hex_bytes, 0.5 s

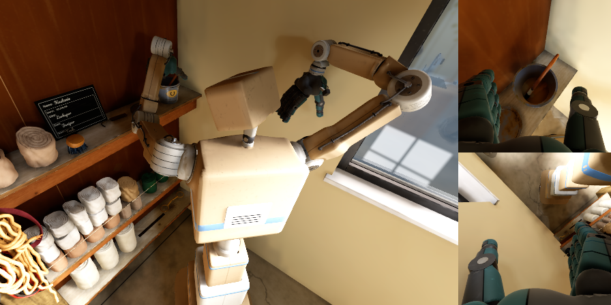R 386 481 913, 0 100 0, -98 0 -21, 156, tips 0 -96 181, 43 93 184, 14 93 184, -14 93 184, -43 93 184. L -273 508 1206, -10 73 67, 99 1 14, 156, tips 0 96 181, 43 -93 184, 14 -93 184, -14 -93 184, -43 -93 184. Camera 1951, 8 63 77, 99 -12 0

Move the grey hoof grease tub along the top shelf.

8028067FF8008008000008008008008008008008008008008008008008008008008EB7F85B27FA9067DE000800800800800800800800800800800800800800800800
